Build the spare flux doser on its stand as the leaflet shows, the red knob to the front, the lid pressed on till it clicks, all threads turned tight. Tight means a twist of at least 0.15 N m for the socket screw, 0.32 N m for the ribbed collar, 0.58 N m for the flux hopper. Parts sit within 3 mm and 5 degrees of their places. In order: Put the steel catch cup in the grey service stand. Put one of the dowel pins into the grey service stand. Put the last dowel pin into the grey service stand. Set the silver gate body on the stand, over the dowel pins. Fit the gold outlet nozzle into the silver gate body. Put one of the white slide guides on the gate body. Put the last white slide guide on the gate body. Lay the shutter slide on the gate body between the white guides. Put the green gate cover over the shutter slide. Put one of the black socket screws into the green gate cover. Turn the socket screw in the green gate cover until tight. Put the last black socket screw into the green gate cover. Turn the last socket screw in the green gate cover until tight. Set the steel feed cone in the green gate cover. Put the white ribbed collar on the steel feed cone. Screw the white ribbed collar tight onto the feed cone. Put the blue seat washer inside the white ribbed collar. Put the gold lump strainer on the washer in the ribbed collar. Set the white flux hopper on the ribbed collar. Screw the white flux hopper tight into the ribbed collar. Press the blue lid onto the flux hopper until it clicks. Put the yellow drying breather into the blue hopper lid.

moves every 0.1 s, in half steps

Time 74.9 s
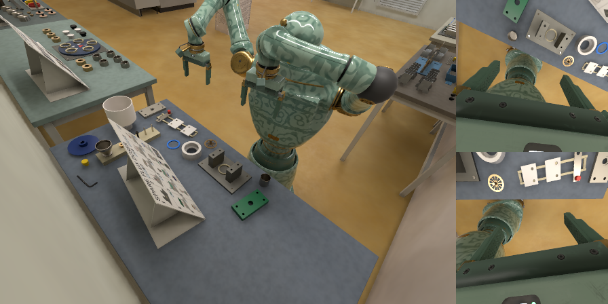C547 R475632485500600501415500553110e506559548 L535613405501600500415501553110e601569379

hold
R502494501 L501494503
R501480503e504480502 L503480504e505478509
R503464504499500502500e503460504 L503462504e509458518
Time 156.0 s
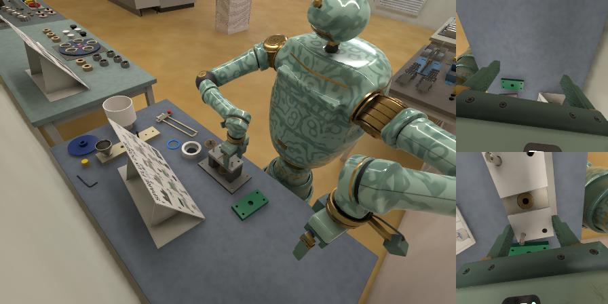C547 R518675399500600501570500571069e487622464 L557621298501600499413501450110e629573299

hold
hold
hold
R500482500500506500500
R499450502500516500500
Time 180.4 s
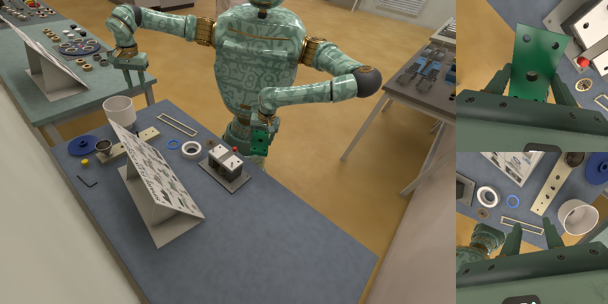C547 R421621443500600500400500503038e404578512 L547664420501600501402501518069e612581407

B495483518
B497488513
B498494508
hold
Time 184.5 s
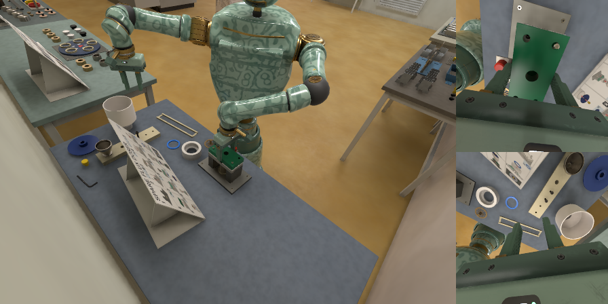C547 R419621440500600500400500497038e400578509 L510672407501600500429501429069e579594412

L501500502500500500510
L501500502500500500506
hold
L500498500500502500503
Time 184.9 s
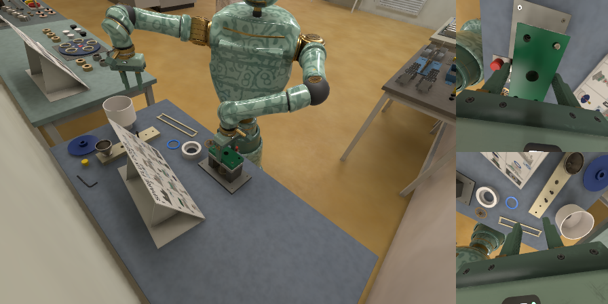C547 R419621440500600500400500497038e400578509 L511672407501600501429501429075e579594412

L500498500500502500506
L500500500500500500500
L501500502
hold
hold
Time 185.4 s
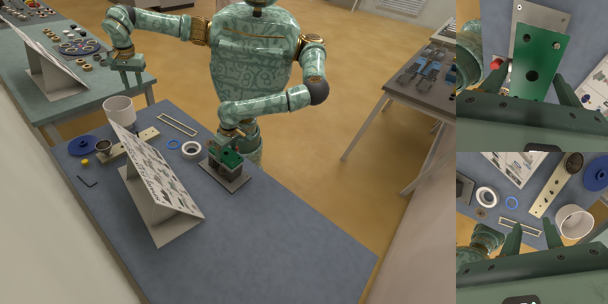C547 R419621440500600500400500497038e400578509 L510672407501600501429501430081e579594412

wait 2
R497504499500498500492 L502494499
R484526490500492500500 L504472499
R468554479500482500500 L510444499
R452582469500470500500 L539426496
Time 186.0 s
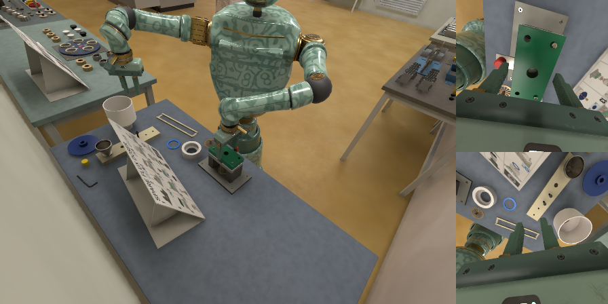C547 R416627438500600501400500491030e399580508 L511667407501600500429501430081e581591411

R447598467498460501500 L569420492
R450610481498454501500 L597422489
R460612500498450501500 L610430488
R473614528498450501500 L616434488
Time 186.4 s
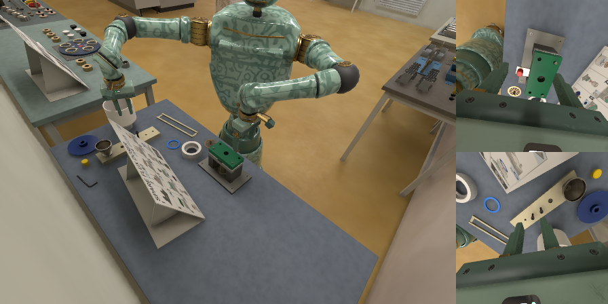C547 R406649434501600501408501461030e399588506 L529651405500600500429500429081e600579411

R487610550498450501500 L618438487
R497604562498454501500 L618440489
R503598562498460501500 L618440487
R505580547498472501500 L618438487
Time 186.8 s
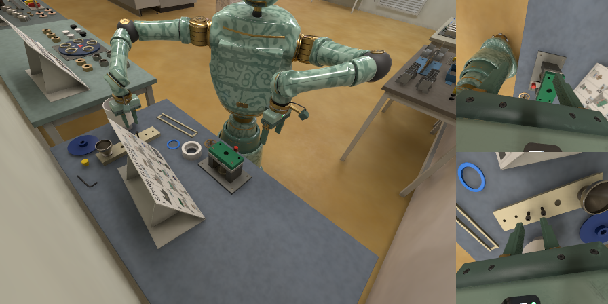C547 R405671445501600501426501433030e398594514 L553638402500600500429500430081e623572418

R502556527498484501500 L616438488
R499528511498492501500 L618440487
R499508504 L613442486
R501500502 L594452491
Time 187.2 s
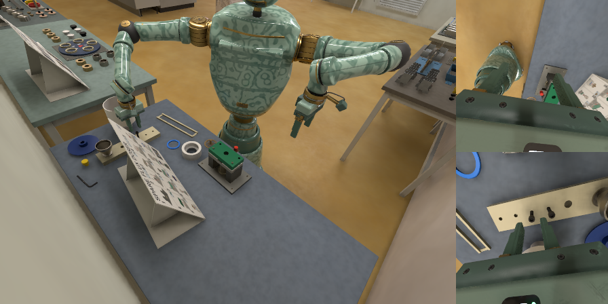C547 R405679449500600500431501427030e398596516 L574627399500600500429500430081e642568431

L571464492
L541480495
hold
hold
